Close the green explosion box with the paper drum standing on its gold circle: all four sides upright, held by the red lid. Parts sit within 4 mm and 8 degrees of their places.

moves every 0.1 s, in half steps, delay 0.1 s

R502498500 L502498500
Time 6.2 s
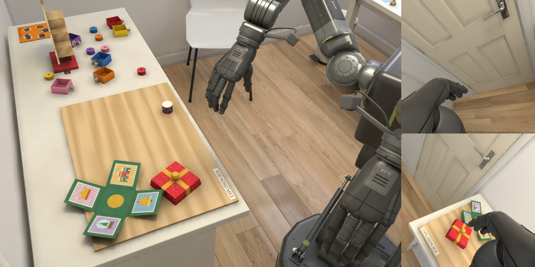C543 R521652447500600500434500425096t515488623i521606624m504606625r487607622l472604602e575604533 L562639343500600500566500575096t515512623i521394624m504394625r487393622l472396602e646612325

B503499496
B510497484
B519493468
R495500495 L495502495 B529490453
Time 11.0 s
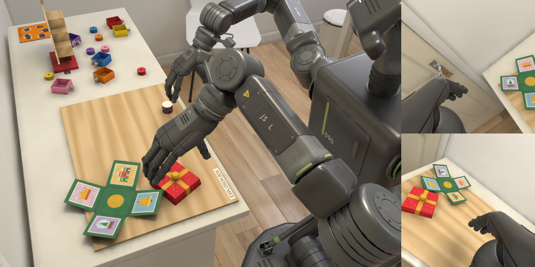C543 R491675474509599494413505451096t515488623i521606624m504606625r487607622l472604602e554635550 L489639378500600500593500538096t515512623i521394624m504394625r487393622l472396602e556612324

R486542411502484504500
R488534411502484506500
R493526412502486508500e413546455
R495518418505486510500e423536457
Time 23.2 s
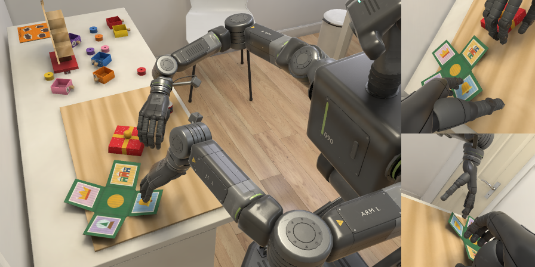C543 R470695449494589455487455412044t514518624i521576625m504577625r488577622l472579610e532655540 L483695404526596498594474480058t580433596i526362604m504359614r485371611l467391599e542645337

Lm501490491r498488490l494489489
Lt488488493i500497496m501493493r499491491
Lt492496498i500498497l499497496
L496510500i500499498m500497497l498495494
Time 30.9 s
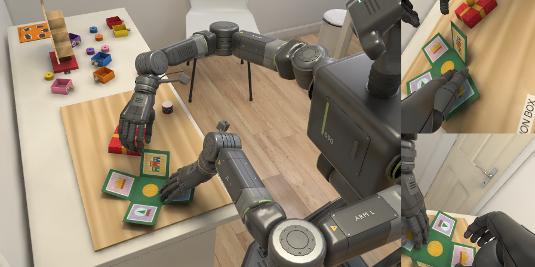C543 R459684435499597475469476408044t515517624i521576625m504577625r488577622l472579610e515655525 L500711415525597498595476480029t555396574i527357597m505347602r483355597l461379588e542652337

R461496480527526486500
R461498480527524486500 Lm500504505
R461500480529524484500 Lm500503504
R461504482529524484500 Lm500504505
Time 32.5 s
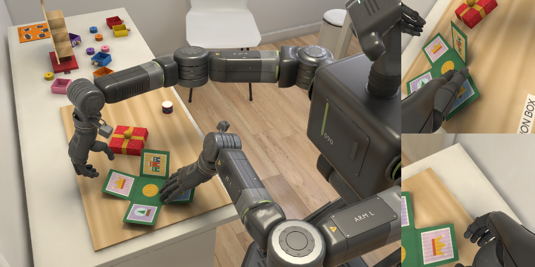C543 R433695426535590527429544445044t515517624i521576625m504577625r488577622l472579610e494647475 L500711415524597498595476480029t555396574i527357597m504347602r483355597l461379588e542652337

hold
hold
R504514500
R506532500
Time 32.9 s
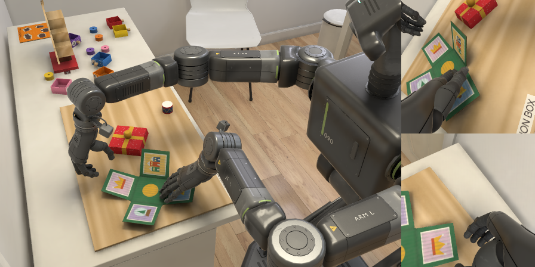C543 R433696426535590527429544445044t515517624i521576625m504577625r488577622l472579610e494647475 L500711415525597498595476480029t555396574i527357597m504347602r483355597l461379588e542652337

R506544502e500516506
R506542500500502502500
R512536499
R520532497
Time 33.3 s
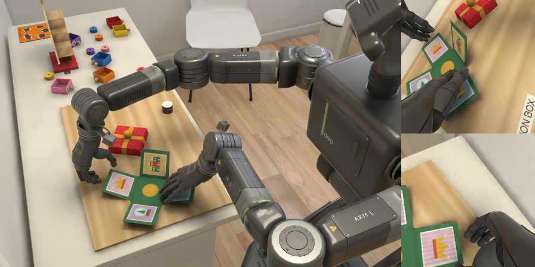C543 R434704426534590527428544446044t515517624i521576625m504577625r488577622l472579610e494650477 L500711415525597498595476480029t555396574i527357597m504347602r483355597l461379588e542652337

R528520496
R532504496
R530484496
R526470498498500504500
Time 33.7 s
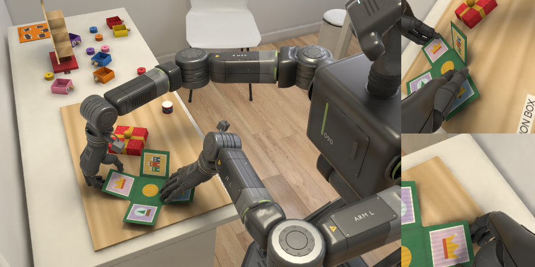C543 R439706426534590527428543446044t515517624i521577625m504577625r488577622l472579610e495652482 L500711415525597498595476480029t555396574i527357597m504347602r483355597l461379588e542652337

R524460497494500506500
R528458498495500508500
R536458496493500508500
R544462495493500508500
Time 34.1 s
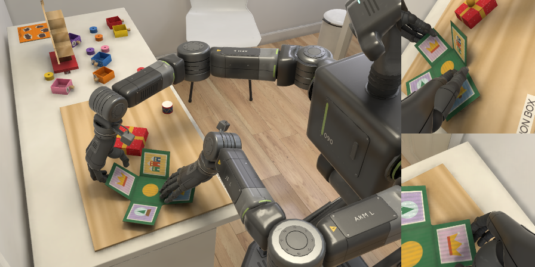C543 R444699425530593523426538444044t515517624i521577625m504577625r488577622l472579610e496650489 L500711415525597498595476480029t555396574i527357597m504347602r483355597l461379588e542652337

R552468495494500506500i499499500
R556474493 L504502498
R560480490
R562488490e507492522 Lm501502503
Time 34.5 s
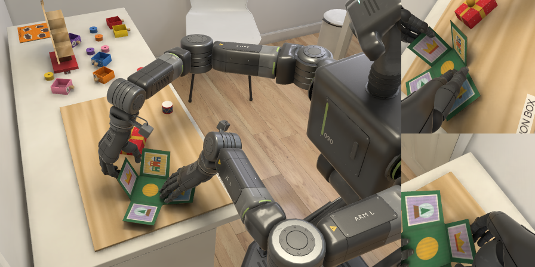C543 R454694424526594521425534443044t515517624i520577625m504577625r488577622l472579610e497649496 L500711415525597498595476480029t555396574i527357597m504347602r483355597l461379588e542652337

R560498492
R554504493i501499501
R538508496 Lm500503503
R520504497
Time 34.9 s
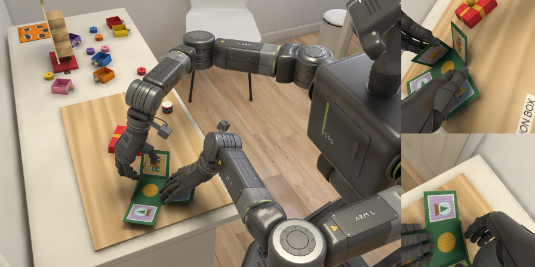C543 R464695423527594521425534443044t515517624i521577626m504577625r488577622l472579610e499649499 L500711415525597498595476480029t555396574i527357597m505346602r483355597l461379588e542652337

R494496498
R472490502i500499499 Lm500502502
R452490505
R442496508
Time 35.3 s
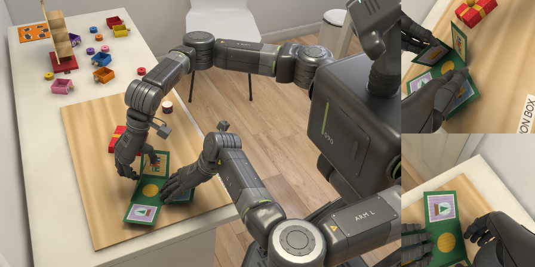C543 R459694423527594521425534443044t515517624i521575625m504577625r488577622l472579610e498649498 L500711415525597498595476480029t555396574i527357597m505346602r483355597l461379588e542652337

R436504508i500501500 Ll500501500
R440510508
R454506505
R468490504502500498500 Lm499503503l499496495
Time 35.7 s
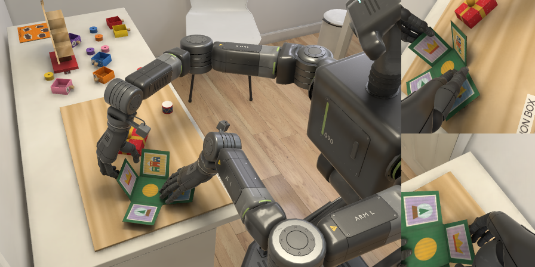C543 R448696425528594521425535443044t515517624i521576625m504577625r488577622l472579610e497649493 L500711415525597498595475480029t555396574i527357597m505346602r483355597l461382591e542652337

R476456501504500496500
R480432507504498496500 L504500498
R500442536500492498500e505472522 L504498498
R523472575496484502500 L504496498
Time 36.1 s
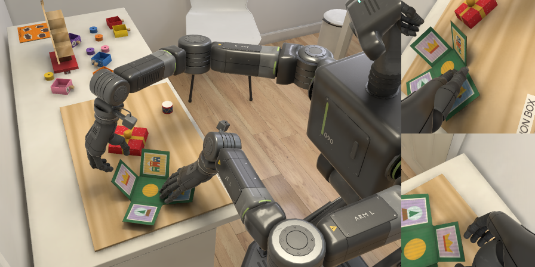C543 R444687427529593523427537442044t515517624i521576625m504577625r488577622l472579610e496645490 L500710415525597498595475480029t555396574i527357597m504347602r483355597l461379588e542652337

R539492608492480504500 L504492500
R545494615490478507500 L504488502500500498500m499503504
R547494615488476507500 L508480500
R547494611488474507500 L512470497m500500501
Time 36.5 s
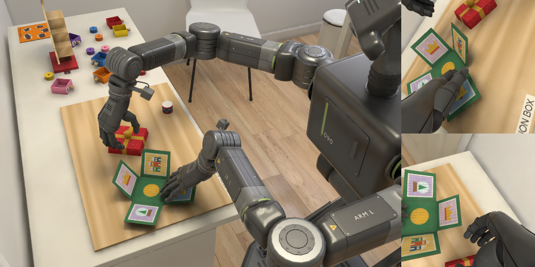C543 R451686449522595521435531430044t515517624i521576625m504577625r488577622l472579610e505647513 L501709415526597498595474480028t555396574i527357597m504349605r483355597l461379588e542651337

R545494613488472507500 L516460493m501498498
R545496613488472507500 L517454491502496502500m501498497
R545496615486470507500 L519450483510490507500m500498497
R545496615484468507500 L521450477519482513500m500499498
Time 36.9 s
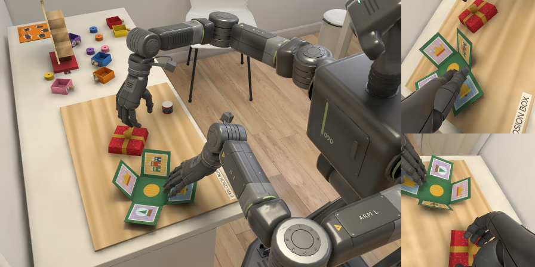C543 R459685471514598516448521417044t515517624i521576625m504577625r488577622l472579610e521647533 L503701414524597501596477482029t555396574i527357597m505347603r483355597l461379588e543648333

R543496610484466507500 L524450468525478514500
R543496606485464509500 L526450464525476516500e538496436
R538498596485464509500 L525452458525476516500e542496435
R533500588485466509500 L525456456523478515500
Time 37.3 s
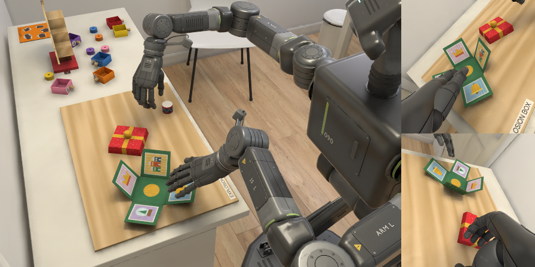C543 R467685491505600508468509406044t515517624i521576625m504577625r488577622l472579610e538644544 L507691408511597520599490495029t555396574i527357597m504347602r483355597l461379588e551647321

R529514576488472507500 L521462459519482513500
R524526567492478506500 L518470465515486509500
R521534551494484504500 L511482479508492505500
R514534535496488502500
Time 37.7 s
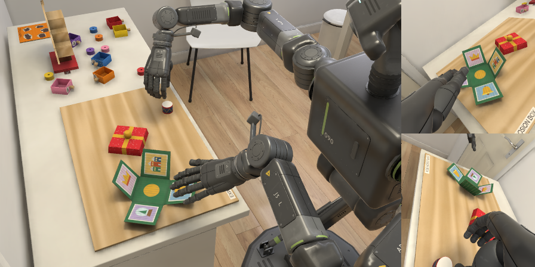C543 R471690504500600501484501401044t515517624i521576625m504577625r488577622l472579610e546642548 L510685402502595531600497504029t555396574i527357597m504347602r483355597l461379588e558648312

R507522518
hold
R502498500500500500500
R504496498
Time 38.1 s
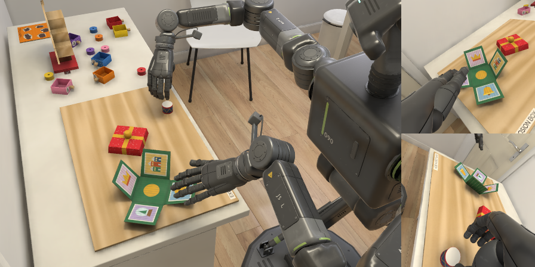C543 R472693507500600500486500401044t515517624i521576625m504577625r488577622l472579610e547642548 L510685402502595531600497504029t555396574i527357597m504347602r483355597l461379588e558648312

hold
Lt504502501i500500501l500501500
Lt524521509i498503504m500503503r500501501
Lt530553525i496508507m500507504r501503502l502499499
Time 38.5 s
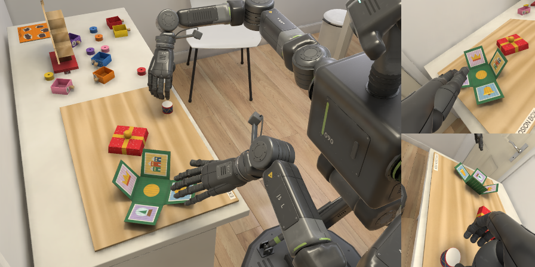C543 R472693507500600500486500401044t515517624i521576625m504577625r488577622l472579610e547642548 L510685402502595531600497504033t562400576i526357598m504347602r483355598l461382591e558648312

Lt510585537i495510507m500517506r503509505l504496496
Lt467602532i496510506m500518503r504509504l507495495
Lt432591510m500511501r504509504l506495494
Lt445556496m500505500r502505502l504496496
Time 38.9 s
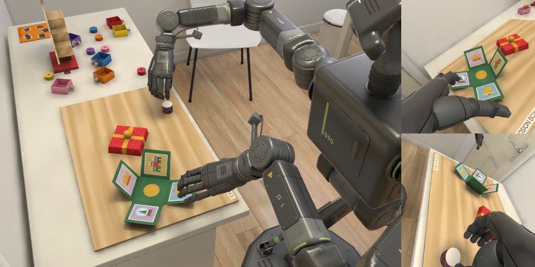C543 R472693507500600500486500401044t515517624i521576625m504577625r488577622l472579610e547642548 L510685402502595531600497504096t549508618i521369606m504367608r487366603l468377586e558648312

Lt467527489m500502500r501503501
Lt493511493
Lt496505495l501499499
Lt497502497l501500500
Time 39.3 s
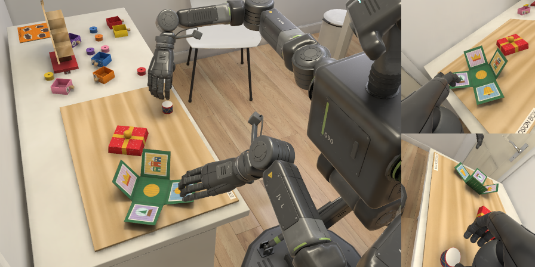C543 R472693507500600500486500401044t515517624i521576625m504577625r488577622l472579610e547642548 L510685402502595531600497504096t518536607i521370607m504369608r488369604l469375583e558648312

R502510498t500496500i500504500m500504500r500504500l500504500 Lt497495504i500506505m500507505r500506505l502504505
R502530500 Lt499489509i500512510m500512510r500511509l503509510
R502548500500498500500m500503500 Lt500489509i500512510m500513510r500512510l502508509
R500552500 Lt500491506m500507505r500510508l501508508
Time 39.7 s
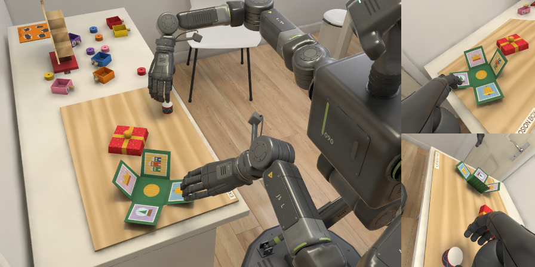C543 R472698507500600500487500401051t515514624i521580625m504580625r488580622l472582610e546642548 L510685402502595531600497504096t515528614i521380615m504379617r488378612l472382592e558648312

R500546498 Lt500493504i500506504m500505504r500505504l500504504
R502538498 Lt500497502i500505502m500502501r500503502l500503503
R504530500 Lt500506496i500502501
R502526500 Lt500502498m499501500
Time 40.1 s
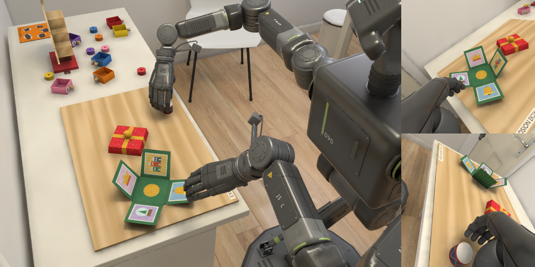C543 R472706507500600500487500401052t515513624i521580625m504580625r488581622l472583610e545643548 L510685402502595531600497504096t515523617i521386619m505384620r488384617l472387596e558648312

R502516500 Lt500498501
Lt500497502m500501501
R502500498 Lt500495502i500502500
Lt500488504i500508503m500505502
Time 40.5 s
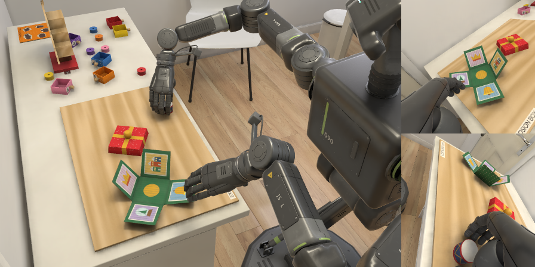C543 R472709507500600500487500401052t515513624i521580625m504580625r488581622l472583610e545643547 L510685402502595531600497504096t515522618i521386619m504385620r488384617l472387596e558648312

Lt500501499i500499500m499500500
Rt500504500i500497500m500497500r500497500l500499500 Lt500503499i500497499m500499499
Rt500509500i500492500m500491500r500491500l500493500
Rt500513500i500488500m500488500r500488500l500489500 Lt501502500
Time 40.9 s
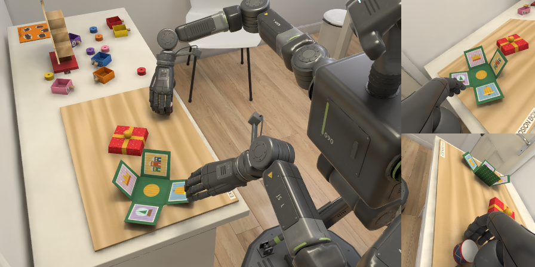C543 R472709507500600500487500401045t515517624i521577625m504577625r488577622l472580610e545643547 L510685402502595531600497504096t515521618i521386619m504385620r488384617l472387596e558648312

Rt500511500i500488500m500488500r500487500l500490500 Lt500501500
Rt500499500i500499500m500499500r500494500l500493500
Rt500503499i500499499m500500499r500497500l500495500
R502496500
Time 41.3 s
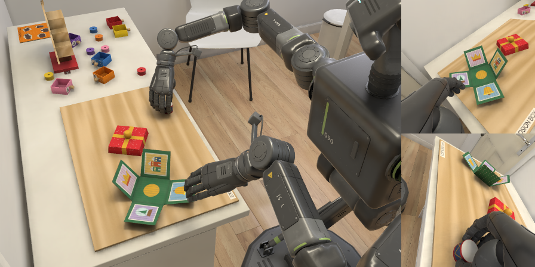C543 R472709507500600500487500401033t515522624i521570625m504570625r488566622l472569610e545643547 L510685402502595531600497504096t515522618i521385619m504385620r488384617l472387596e558648312

R502484500t500506499i500497499m500497499r500498500l500497500
R502470498
R502456496 Lt500499500
R502446494
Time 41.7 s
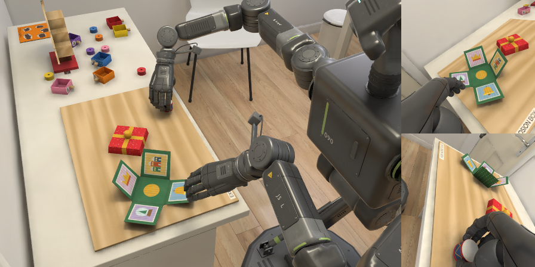C543 R472705506500600500487500401031t515524624i521569625m504570625r488564622l472567610e545643548 L510685402502595531600497504096t515521618i521385619m504385620r488384617l472387596e558648312

R502438492
R501430488
R501424478
R500426466
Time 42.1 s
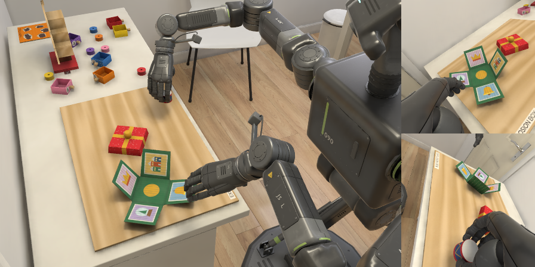C543 R472692504499600500487500401030t515524624i521569625m504570625r488564622l472566610e546642548 L510685402502595531600497504096t515520618i521385619m504385620r488384617l472387596e558648312

R498448438
R497474412
R495492390
R495496384
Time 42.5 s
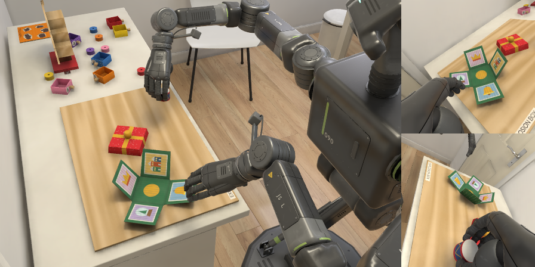C543 R471685489500600500487500401030t515524624i521569625m504570625r488564622l472566610e540644545 L510685402502595531600497504096t515520618i521385619m504385620r488384617l472387596e558648312

R495498380e444514471
R494498376e438508464
R494496378
R496498378
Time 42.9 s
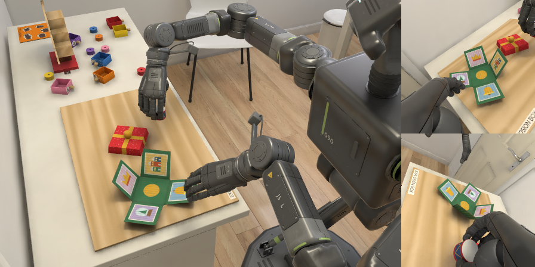C543 R469686466500600500487500401030t515524624i521569625m504570625r488564622l472566610e528646539 L510685402502595531600496504096t515520618i521385619m504385620r488384617l472387596e558648312

R496498378
R496496376
R494496378
R495500380
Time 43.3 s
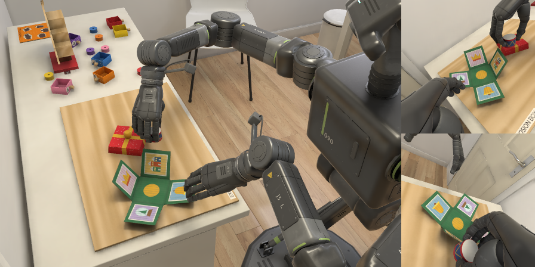C543 R468685442500600500487500401030t515524624i521569625m504570625r488564622l472566610e515649527 L510685402502595531600497504096t515520618i521385619m504385620r488384617l472387596e558648312

R495514390
R498530402
R499548426e469514450
R501556450
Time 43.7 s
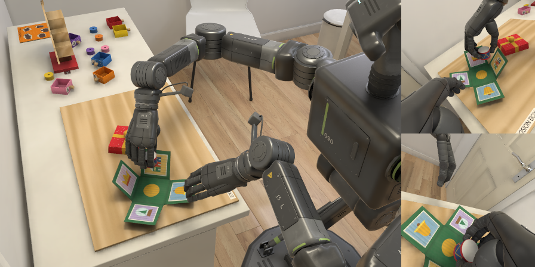C543 R467691423500600500487500401030t515524624i521569625m504570625r488564622l472566610e506652514 L510685402502595531600497504096t515520618i521385619m504385620r488384617l472387596e558648312

R500554472
R501546484
R502526492
hold
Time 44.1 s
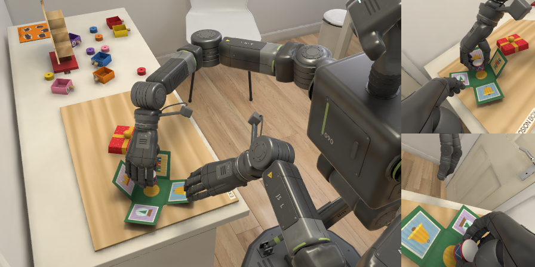C543 R467700419500600500487500401030t515524624i521569625m504570625r488564622l472566610e505655511 L510685402502595531600497504096t515520618i521385619m504385620r488384617l472387596e558648312

hold
hold
hold
R504510500
R504520500
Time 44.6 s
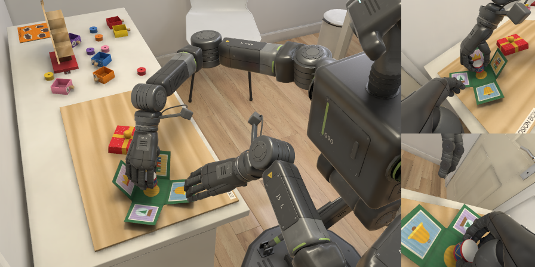C543 R467701419500600500487500401030t515524624i521569625m504570625r488564622l472566610e505655511 L510685402502595531600497504096t515520618i521385619m504385620r488384617l472387596e558648312

R504526500
R502522500
R504522500
R502518500
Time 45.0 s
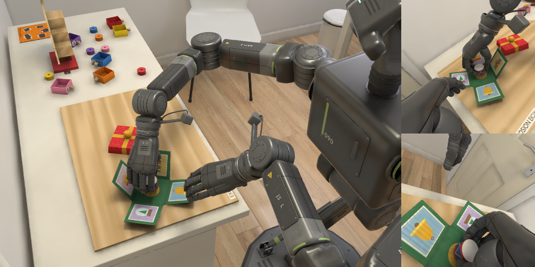C543 R467706419500600500487500401030t515524624i521569625m504570625r488564622l472566610e505657511 L510685402502595531600497504096t515520618i521385619m504385620r488384617l472387596e558648312

R502514498
R502508498
R504504500
R502500500
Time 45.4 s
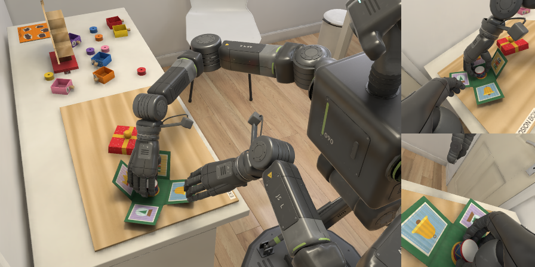C543 R467709419500600500487500401030t515524624i521569625m504570625r488564622l472566610e505658511 L510685402502595531600497504096t515520618i521385619m504385620r488384617l472387596e558648312

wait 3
Rt500502500i500499500m500499500
Rt499500500i500499500m500499500
Rt500499500i500501500m500501500r500501500l500501500
Rt500498500i500502500m500502500r500502500l500502500
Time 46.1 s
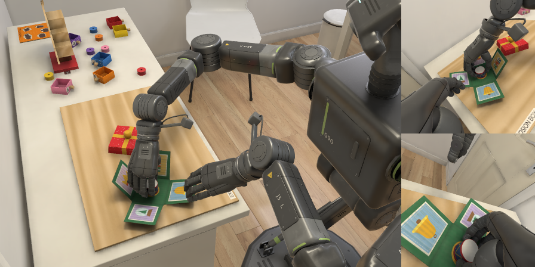C543 R467709419500600500487500401031t515523624i521569625m504570625r488564622l472566610e505658511 L510685402502595531600497504096t515520618i521385619m504385620r488384617l472387596e558648312

R504494500t500498500i500503500m500503500r500503500l500503500
R504488500t500497500i500503500m500503500r500504500l500504500
R502478498t500496500i500504500m500504500r500508500l500508500
R502468498r500510500l500510500
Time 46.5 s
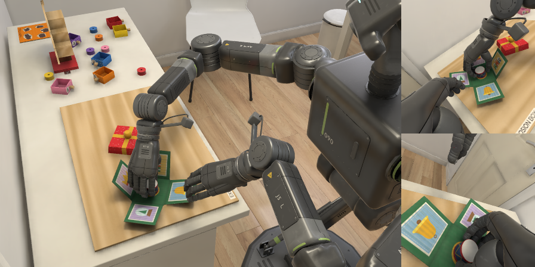C543 R467708419500600500487500401037t515520624i521573625m504573625r488568622l472570610e505658511 L510685402502595531600497504096t515520618i521385619m504385620r488384617l472387596e558648312

R502458496502498498500i500503500
R502452492504498498500
R501450480510496497500
R500452468518494497500e471468446
